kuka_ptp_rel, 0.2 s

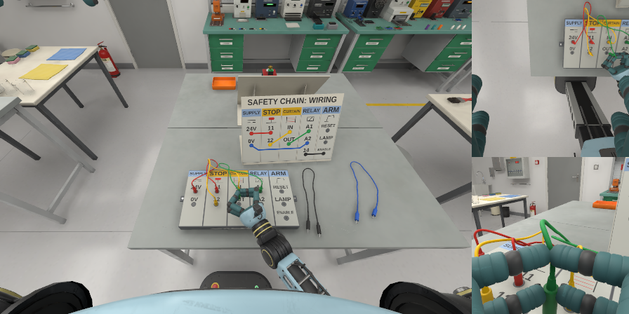R joints -26 11 -31 105 8 14 78, 404 -3 968, 86 50 0, 50 -86 0, 0, tips 19 -6 108, 19 7 107, -19 11 108, -19 -11 108. L joints 153 23 -138 52 -39 115 -74, 468 272 1468, 0 0 -100, 0 -100 0, 112, tips 19 66 131, 19 -66 131, -19 -66 131, -19 66 131. Torso joints 831. Base. Head 0 53. Camera 127 1 1524, 61 0 -80, 0 -100 0

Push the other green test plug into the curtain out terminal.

R: PTP_REL {A1 -0.09, A2 -0.23, A3 -0.03, A4 -0.86, A5 -0.60, A6 0.68, A7 -0.74}
R: SET_thumb({thumb_x 0.0, thumb_y 1.0, thumb_z -0.5})
R: SET_index({index_x 0.0, index_y -2.4, index_z -1.6})
R: SET_middle({middle_x 0.0, middle_y -2.2, middle_z -1.1})
R: SET_ring({ring_x 0.0, ring_y 1.1, ring_z -1.0})
